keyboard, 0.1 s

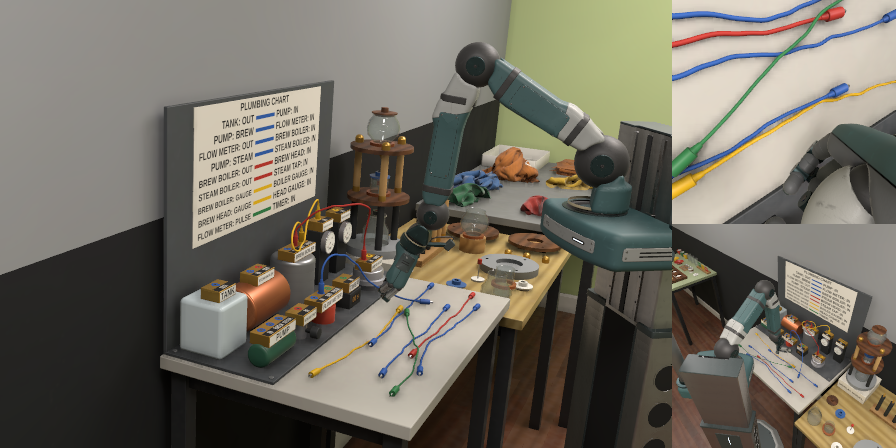R 167 691 1886, -31 64 70, -34 62 -71, 13, tips 17 27 106, 18 67 108, 7 43 74. Base. Camera 777, 2 27 96, 100 -6 0

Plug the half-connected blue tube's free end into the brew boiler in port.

> d9 f3 w9 k1 q2 l6
